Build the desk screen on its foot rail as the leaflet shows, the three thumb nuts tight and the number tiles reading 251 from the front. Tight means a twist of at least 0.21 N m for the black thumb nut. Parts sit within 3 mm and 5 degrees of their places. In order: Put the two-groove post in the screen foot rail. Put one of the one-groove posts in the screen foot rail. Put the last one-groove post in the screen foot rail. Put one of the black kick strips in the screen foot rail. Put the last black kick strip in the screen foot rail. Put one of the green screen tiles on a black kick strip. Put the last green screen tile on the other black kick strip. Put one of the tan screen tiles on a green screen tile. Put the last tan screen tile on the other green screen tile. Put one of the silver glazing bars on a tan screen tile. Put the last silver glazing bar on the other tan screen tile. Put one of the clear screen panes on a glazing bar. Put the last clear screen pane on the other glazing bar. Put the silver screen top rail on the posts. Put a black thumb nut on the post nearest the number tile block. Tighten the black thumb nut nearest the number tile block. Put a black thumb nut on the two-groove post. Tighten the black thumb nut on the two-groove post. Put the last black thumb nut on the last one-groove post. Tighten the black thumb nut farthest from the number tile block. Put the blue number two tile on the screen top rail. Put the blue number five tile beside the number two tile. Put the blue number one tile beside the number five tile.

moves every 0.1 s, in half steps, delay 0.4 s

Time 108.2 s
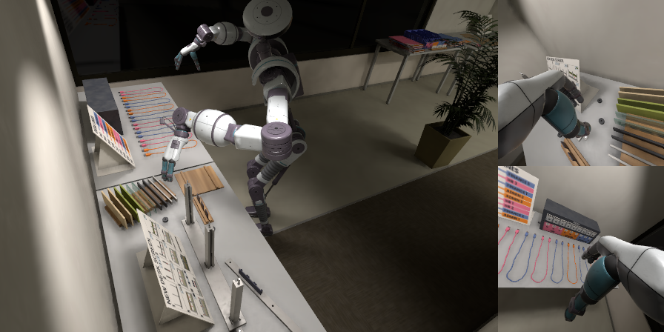C539 R413696752500600501400500495119t521486652i530630654m506630655e526658828 L425725507487599493513509599046t521475653i529409655m506410655e535657483

L444568545493538498500t500496500i500506500m500505500
L444568545493540498500t500496500i500504500
L446568545493540498500t500497499i500504499m500502499
L445566543493538498500t500499500i500502500m500501500e460534514
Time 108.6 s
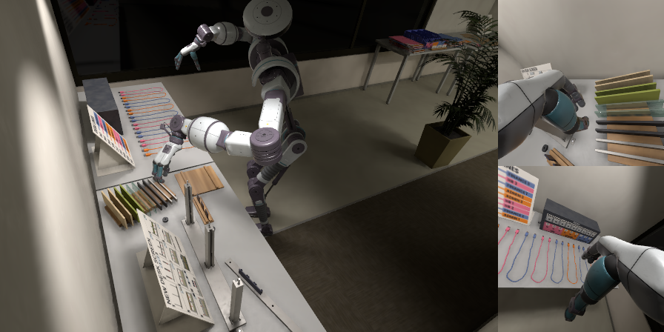C539 R413696752500600501400500495119t521486652i530630654m506630655e526658828 L414738516490599492539511591021t521463654i529421655m506423655e526665485

L458554536494530500500t500499500
L470534523496520501500
L487516511498510501500
L495508504500506500500
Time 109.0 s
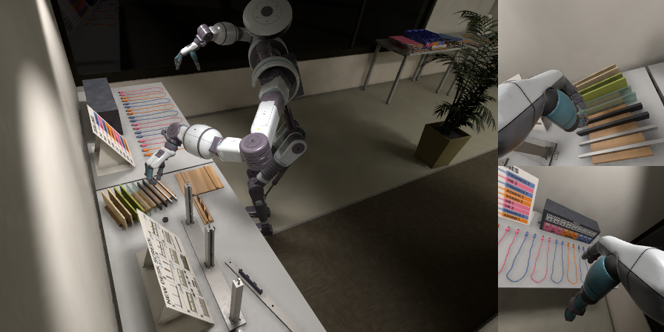C539 R413696752500600501400500495119t521486652i530630654m506630655e526658828 L403751525490599490562514577013t522459653i529426654m506425654e517673488

L499504503
hold
hold
hold
